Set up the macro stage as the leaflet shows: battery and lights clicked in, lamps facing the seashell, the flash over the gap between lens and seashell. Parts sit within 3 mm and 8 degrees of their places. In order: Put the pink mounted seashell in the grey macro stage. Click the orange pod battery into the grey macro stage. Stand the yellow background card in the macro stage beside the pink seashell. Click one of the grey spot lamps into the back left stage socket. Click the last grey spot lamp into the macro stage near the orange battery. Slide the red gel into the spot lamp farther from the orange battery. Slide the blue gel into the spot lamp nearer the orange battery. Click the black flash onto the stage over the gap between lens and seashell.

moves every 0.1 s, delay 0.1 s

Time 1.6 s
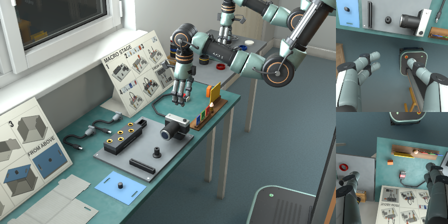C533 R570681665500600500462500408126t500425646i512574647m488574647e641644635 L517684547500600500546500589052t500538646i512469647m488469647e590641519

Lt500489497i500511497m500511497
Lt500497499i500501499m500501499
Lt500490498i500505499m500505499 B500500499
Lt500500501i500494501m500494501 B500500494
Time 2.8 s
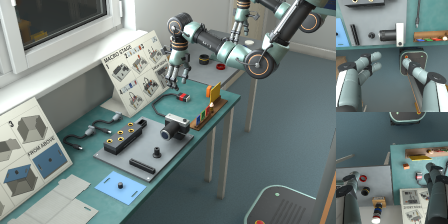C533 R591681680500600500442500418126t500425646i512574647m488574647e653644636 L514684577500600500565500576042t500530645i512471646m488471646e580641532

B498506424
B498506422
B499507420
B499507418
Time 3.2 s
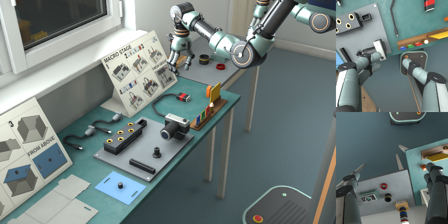C533 R617681691500600500425500434126t500425646i512574647m488574647e666644634 L518684608500600500581500559042t500530645i512471646m488471646e572641548

B498507421
B498507423
B499506427
B499506432
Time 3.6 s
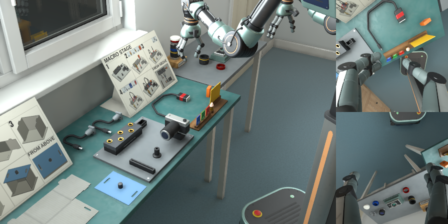C533 R645681695500600500412500453126t500425646i512574647m488574647e680644628 L529684638500600500592500538042t500530645i512471646m488471646e568641568

L501499499 B499505438
B499504446
B499504452
B499504461
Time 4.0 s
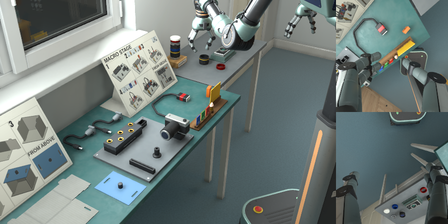C533 R667681694500600500405500470126t500425646i512574647m488574647e689644621 L543684659500600500598500521042t500530645i512471646m488471646e568641583

B499503471
B500501481
B500500492
hold
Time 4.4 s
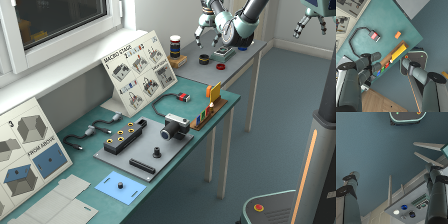C533 R676681692500600500403500477126t500425646i512574647m488574647e693644617 L550684667500600500599500513042t500530645i512471646m488471646e569641591

hold
hold
L502514489499502500500
L503530479498503500500
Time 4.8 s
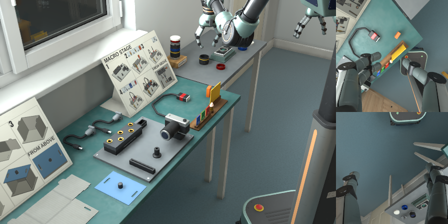C533 R676681692500600500403500477126t500425646i512574647m488574647e693644617 L550684667500600500599500513042t500530645i512471646m488471646e569641591

L504539473499504500500
L504541472500504500500
L504545470500504499500
L504544470501505500500
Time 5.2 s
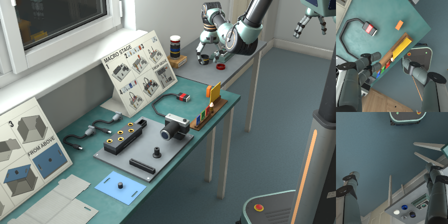C533 R676681692500600500403500477126t500425646i512574647m488574647e693644617 L551702655500600498600500507042t500530645i512471646m488471646e571644581

L505544470501505500500
L505542470501504500500
L505544469501504500500
L505542471501504501500
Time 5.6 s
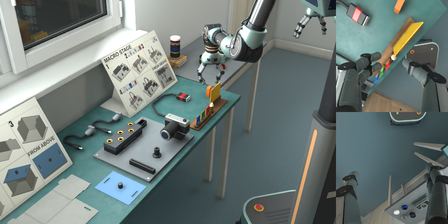C533 R676681692500600500403500477126t500425646i512574647m488574647e693644617 L552721642500600499600500501042t500530645i512471646m488471646e573646569

L507535476501504500500
L509528482501503500500
L506516490501502500500
L503504497
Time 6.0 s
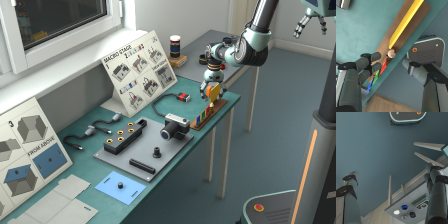C533 R676681692500600500403500477126t500425646i512574647m488574647e693644617 L555736633500600499600500495042t500530645i512471646m488471646e576647563

hold
hold
hold
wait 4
L501509500
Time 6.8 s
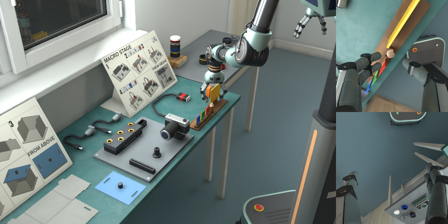C533 R676681692500600500403500477126t500425646i512574647m488574647e693644617 L555737633500600500600500495042t500530645i512471646m488471646e577647563

L501519500
L501521500
L500518500
L500515500
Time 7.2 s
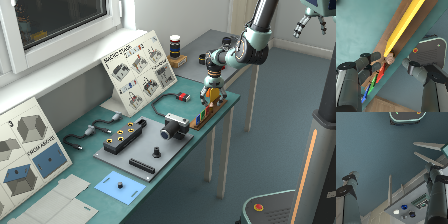C533 R676681692500600500403500477126t500425646i512574647m488574647e693644617 L556744633500600500600500495042t500530645i512471646m488471646e578647566

L501514499
L501508499
hold
hold
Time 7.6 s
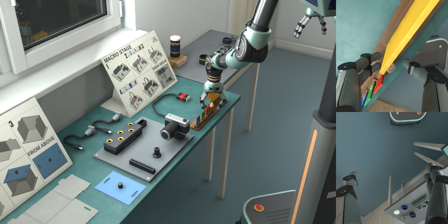C533 R676681692500600500403500477126t500425646i512574647m488574647e693644617 L556749633500600500600500495042t500530645i512471646m488471646e578647570

Lt500496500i500504500m500504500
Lt500488500i500511500m500511500
Li500511500m500511500
Lt500488500i500512500m500512500
Lt500498500i500502500m500502500
Lt500496499i500502499m500503499
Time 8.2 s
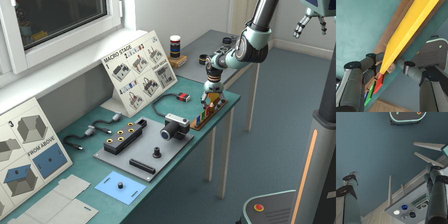C533 R676681692500600500403500477126t500425646i512574647m488574647e693644617 L555749633500600500600500495018t500517645i512483646m488481647e578647570

Lt500498498
hold
Lt500499499
hold
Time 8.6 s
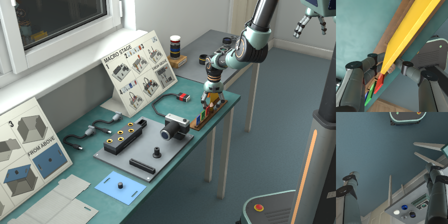C533 R676681692500600500403500477126t500425646i512574647m488574647e693644617 L555749633500600500600500495015t500515644i512484646m488481647e578647570

hold
hold
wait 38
L501498499
L501491499
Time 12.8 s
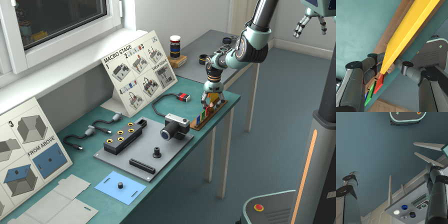C533 R676681692500600500403500477126t500425646i512574647m488574647e693644617 L555749633500600500600500495015t500515644i512484646m488481647e578647570

L500484500t500498500i500502500m500504499
L500482500t500497500i500503500m500504499
L500484500t500496499i500504499m500504499
L500490499t500495499i500505499m500505499
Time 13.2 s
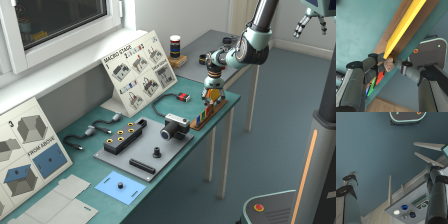C533 R676681692500600500403500477126t500425646i512574647m488574647e693644617 L556743633500600500600500495012t500513644i512485646m488485646e578647567

Lt500494498i500505499m500505499
Lt500494498i500506499m500505499
Lt500493497i500507498m500506498
L498496499501500500500t500492497m500507498
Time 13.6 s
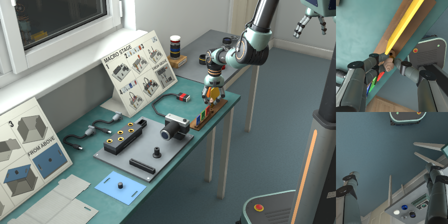C533 R676681692500600500403500477126t500425646i512574647m488574647e693644617 L556742633500600500600500495009t500512644i512486646m488486646e578647565

L489485497504501498500t500491496i500508497m500508497
L478474493508502496500t500490496
L470471481510502494500t500489496i500509497m500509497
L467474469509503493500t500489495i500509496
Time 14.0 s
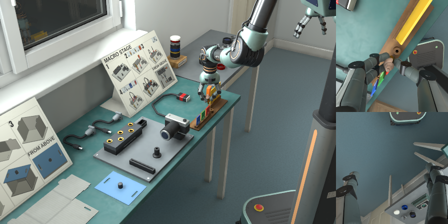C533 R677681692500600500403500477126t500425646i512574647m488574647e693644617 L549734632504600508600497493007t500511644i512487646m488487646e572645559

L469480461507503493500t500488495i500510496m500510497
L471485457506502494500t500487494i500511496m500511496
L472488456506501495500
L473488456505501495500t500486493i500512495m500513495
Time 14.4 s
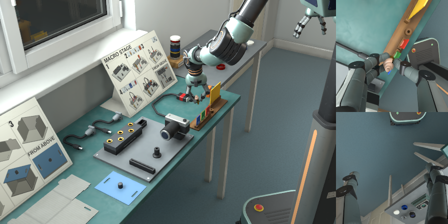C533 R676681692500600500403500477126t500425646i512574647m488574647e693644617 L535727615514598517599488489007t500511644i512487646m488487646e552632541

L473488455504500496500
L472487454503500497500t500484492i500513494m500514494
L473488455i500514494m500515494
L473488455500500499500t500483492
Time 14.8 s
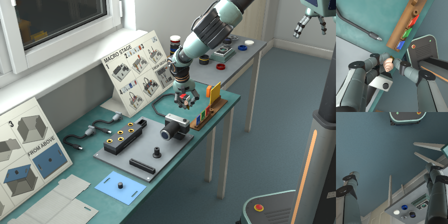C533 R676681692500600500403500477126t500425646i512574647m488574647e693644618 L523722596519596522598484487006t500510643i512488645m488487646e538613531

L474490454
L475493455499500499500
L473497453499499500500
L473501456501498502500t500485493i500511496
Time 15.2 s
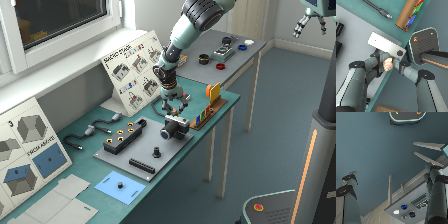C533 R676681692500600500403500477126t500425646i512574647m488574647e693644618 L510718576520596521598483487005t500510643i512489645m488487646e530598529

L473508457502496505500t500486493i500510496m500514494
L473515457503495508500
L475524463505495511500t500487494i500509496m500513495
L479531470505496512500t500488494
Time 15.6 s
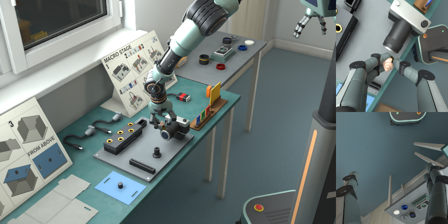C533 R676681692500600500403500477126t500425646i512574647m488574647e693644618 L498724558510596526599492493005t500510644i512490645m488487646e533600526

L488532482502497509500i500508496
L496528493500498505500i500508497m500512495
L500516500
L501505501500500501500
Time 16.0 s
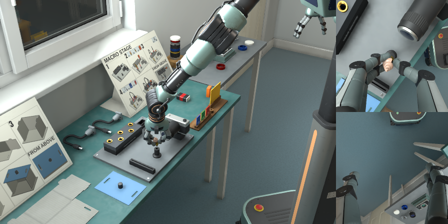C533 R676681692500600500403500477126t500425646i512574647m488574647e693644618 L493737551499595530600502497005t500510644i512489645m488487646e542617530

hold
hold
L501501499500500502500t500489495
L502503500
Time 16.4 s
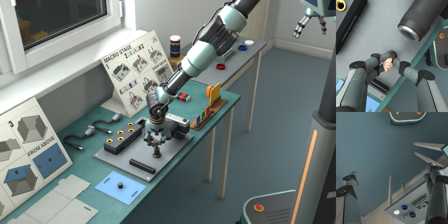C533 R676681692500600500403500477126t500425646i512574647m488574647e693644618 L492737551498595530600503497005t500510644i512489645m488487646e543619532

L502503500i500508497
L501502499
L500502497
L500502497500500501500
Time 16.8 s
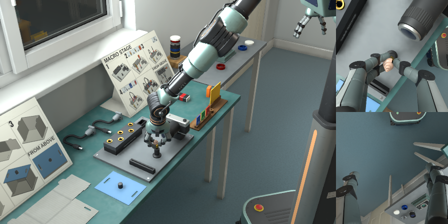C533 R676681692500600500403500477126t500425646i512574647m488574647e693644618 L493739551497595530600504497005t500510644i512489646m488487646e544620533

L501502498499500501500
L500500498497500501500
L501500498493500502500
L502500500489500504500
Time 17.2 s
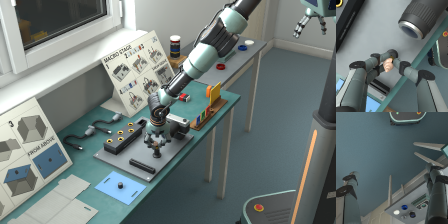C533 R676681692500600500403500477126t500425646i512574647m488574647e693644618 L492740551496596527600505497006t500510644i512489646m488487646e544621533

L502500502486500505500
L502501503487500505500
L502501503489499504500
L501501502492499503500
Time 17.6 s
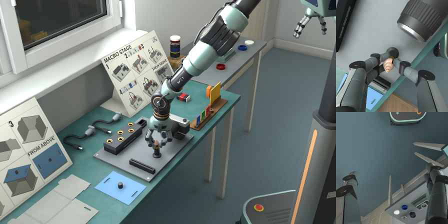C533 R676681692500600500403500477126t500425646i512574647m488574647e693644618 L493740552489599509599511495006t500510644i512489646m488487646e543618530

L501500501
hold
hold
L500504499
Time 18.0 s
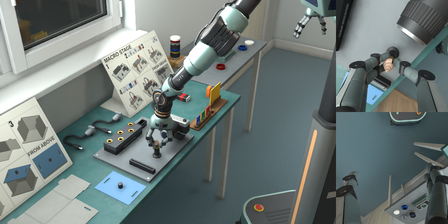C533 R676681692500600500403500477126t500425646i512574647m488574647e693644618 L493741552488599504599513495006t500510644i512489646m488487646e544619531

L500507499
L501504499
hold
hold
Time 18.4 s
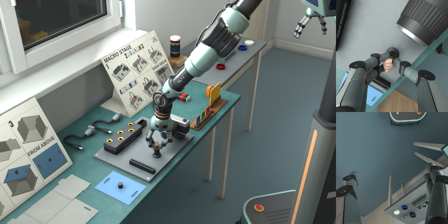C533 R677681692500600500403500477126t500425646i512574647m488574647e693644618 L493742552487599504599513495006t500510644i512489646m488487646e544621532

Lt500491496i500507497m500509497
L501502499t500497499i500502499m500503499
Lt500501500i500499500m500499500
Lt500502500i500498500m500498500
Lt500503500i500497500m500497500
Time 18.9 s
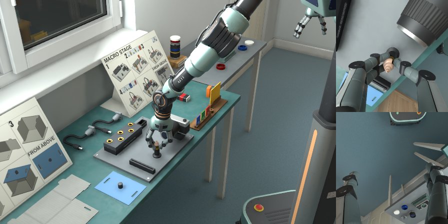C533 R676681692500600500403500477126t500425646i512574647m488574647e693644618 L493742553487599504599513495007t500511644i512488646m488486646e544621532

Lt500504500i500496500m500496500
Lt500515500i500486500m500487500
Lt500516501i500482500m500487500
Li500488500
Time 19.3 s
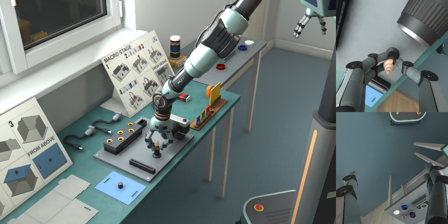C533 R676681692500600500403500477126t500425646i512574647m488574647e693644618 L493743552488599504599512495019t500517644i512482646m488481646e545621533

Li500495501
L500497500m500498501
L500488499
L500477499
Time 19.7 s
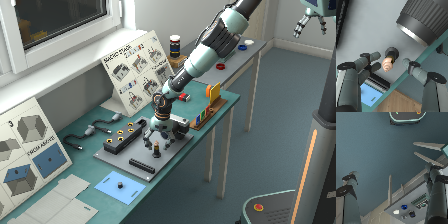C533 R676681692500600500403500477126t500425646i512574647m488574647e693644618 L493743552488599504599513495042t500530645i512470647m488471646e545621532

L502471500500501500500
L505471505499502499500
L513473519498505496500
L521475533496508493500
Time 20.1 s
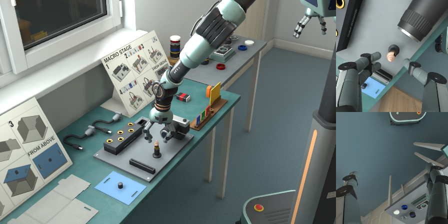C533 R676681692500600500403500477126t500425646i512574647m488574647e693644618 L493732553488599503599512493042t500530645i512471647m488471647e539609526

L525479543496509492500
L525485545498508494500
L524487548499506496500
L524489548500505497500
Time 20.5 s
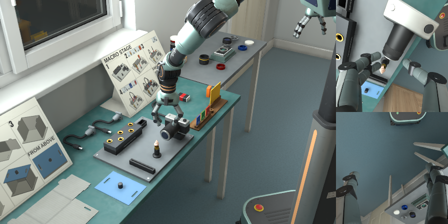C533 R676681692500600500403500477126t500425646i512574647m488574647e693644618 L504723573498600499598502480042t500530645i512471647m488471647e533604530

L524491549501504497500
L524493549502503498500
L523493549502503499500
L524493551
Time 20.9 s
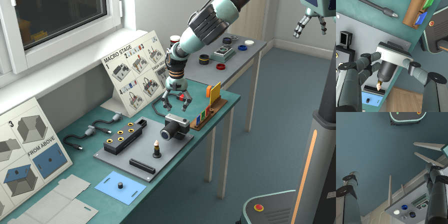C533 R676681692500600500403500477126t500425646i512574647m488574647e693644618 L513720591501600500597499475042t500530645i512471647m488471647e535612533

L523494549501502500500
L524493550501503500500
L524492548500503500500
L525492549499503500500
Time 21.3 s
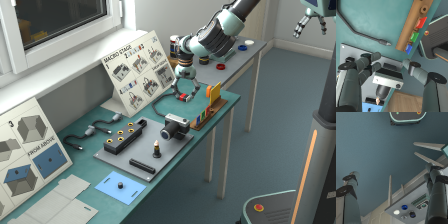C533 R676681692500600500403500477126t500425646i512574647m488574647e693644617 L523718613502600501596499471042t500530645i512471647m488471647e544626543

L525491549
L525490547499502501500
L526490548499502501500
L526490548499502501500
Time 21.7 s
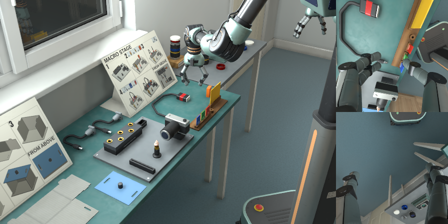C533 R676681692500600500403500477126t500425646i512574647m488574647e693644617 L534714634502600500595498468042t500530645i512471647m488471647e556639560

L526489548500503501500
L526488547500503500500
L526487547500503500500
L526487545501503501500
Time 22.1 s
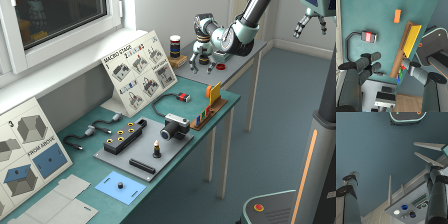C533 R676681692500600500403500477126t500425646i512574647m488574647e693644617 L545710656501600499593498464042t500530645i512471647m488471647e568643580

L524487539502504501500
L520488530501503501500
L512492517501502501500
hold
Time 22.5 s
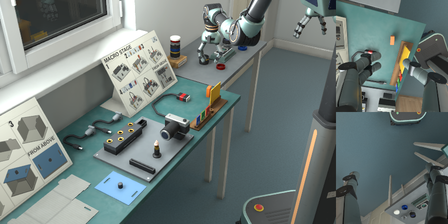C533 R676681692500600500403500477126t500425646i512574647m488574647e693644617 L555705673500600500592500460042t500530645i512471647m488471647e577642596

hold
hold
hold
hold
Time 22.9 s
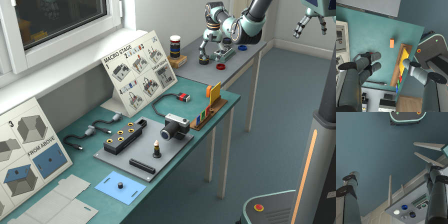C533 R676681692500600500403500477126t500425646i512574647m488574647e693644617 L556704674500600500591501459042t500530645i512471647m488471647e578641597

R501501500 L501501499
R501507499e500507502 L501507499e499507502
R501515499e500516501 L501515499e499516502
R500521499e500521501 L500521499e500520502
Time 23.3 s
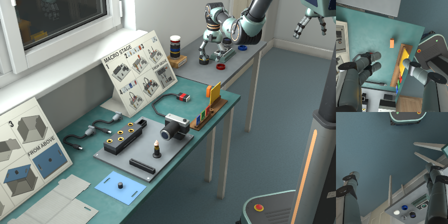C533 R676683692500600500403500477126t500425646i512574647m488574647e693645617 L556706674500600500591501459042t500530645i512471647m488471647e578643597

R500525499e501521500 L500525499e500520503
R500523499e500520500 L500523499e500519502
R501519499e500520501 L501519499e500519502
R501518499e500519501 L501517499e500519502
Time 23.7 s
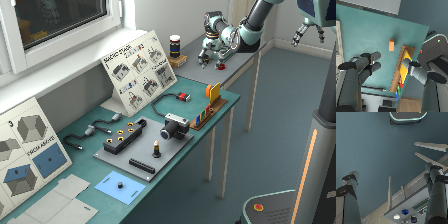C533 R676693692500600500403500477126t500425646i512574647m488574647e693654617 L556717674500600500591500459042t500530645i512471647m488471647e578652597

R501519499e500520501 L501518499e500519502
R500518499e500520502 L500518499e499519502
R500514499e499520503 L500514499e499520501
R500507499e499514503 L500507499e499514501
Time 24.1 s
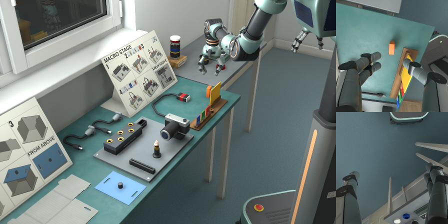C533 R676702692500600500403500477126t500425646i512574647m488574647e693663617 L556725674500600500591501459042t500530645i512471647m488471647e578660597

hold
R501499499
L501499499
hold
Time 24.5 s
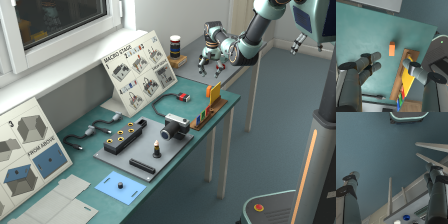C533 R676703692500600500403500477126t500425646i512574647m488574647e693666617 L556727674500600501591501459042t500530645i512471647m488471647e577664597

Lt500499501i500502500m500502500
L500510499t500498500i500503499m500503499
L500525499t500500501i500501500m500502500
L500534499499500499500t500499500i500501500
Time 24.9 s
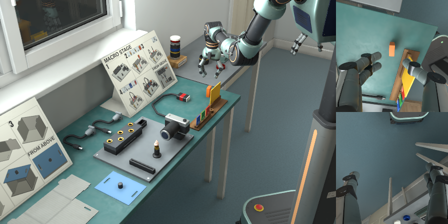C533 R676704692500600500403500477126t500425646i512574647m488574647e693666617 L556728674500600501591501459040t500529645i512472647m488472647e578664597

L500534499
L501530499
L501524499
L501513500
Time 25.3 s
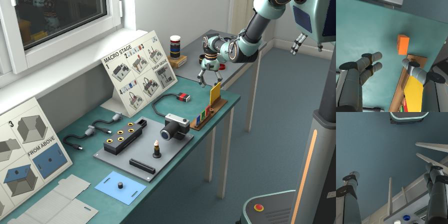C533 R676704692500600500403500477126t500425646i512574647m488574647e693666617 L556743674501600499591499459039t500529646i512473647m488473647e578662601

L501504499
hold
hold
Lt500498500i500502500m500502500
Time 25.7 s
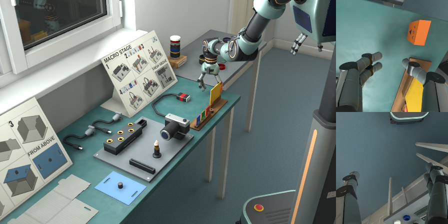C533 R676704692500600500403500477126t500425646i512574647m488574647e693666617 L556747674500600500591499459039t500529646i512473647m488473647e578662603

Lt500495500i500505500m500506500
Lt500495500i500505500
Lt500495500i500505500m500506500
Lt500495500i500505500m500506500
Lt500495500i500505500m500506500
